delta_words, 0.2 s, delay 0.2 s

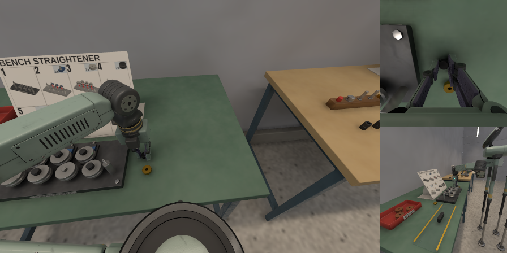R -165 477 293, 0 100 0, 99 0 12, 20. Base. Head -7 49. Camera 496, 0 75 66, 100 0 0

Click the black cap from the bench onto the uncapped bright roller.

R close 8 B500500500
